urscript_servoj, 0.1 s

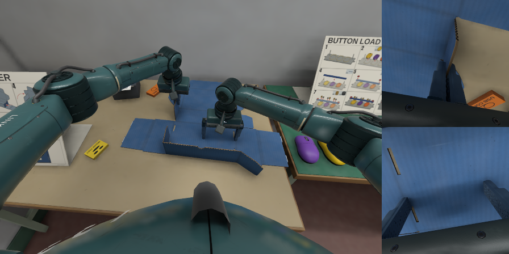R joints 68 18 -82 74 69 -85 55, 515 -71 15, 1 0 -100, 0 100 0, 110. L joints 79 11 -87 45 75 -72 33, 651 108 63, 22 -2 -98, 6 100 -1, 2. Torso joints 368. Base. Head 5 48. Camera 105 6 514, 67 5 -74, 8 -100 0
servoj([1.1839, 0.3118, -1.4233, 1.2893, 1.2073, -1.4901, 0.9620]) # right
rq_move(0) # right
servoj([1.3772, 0.1880, -1.5235, 0.7937, 1.3171, -1.2554, 0.5718]) # left
rq_move(250) # left
set_torso([0.368])
set_base([0.000, 0.000, 0.0000])
set_head([0.0804, 0.8397])

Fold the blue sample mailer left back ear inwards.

servoj([1.1670, 0.3053, -1.4338, 1.2684, 1.1940, -1.4635, 0.9544]) # right
servoj([1.3814, 0.1790, -1.5218, 0.7806, 1.3269, -1.2865, 0.5627]) # left
rq_move(248) # left
set_torso([0.367])
set_base([0.000, 0.000, -0.0002])
set_head([0.0781, 0.8393])
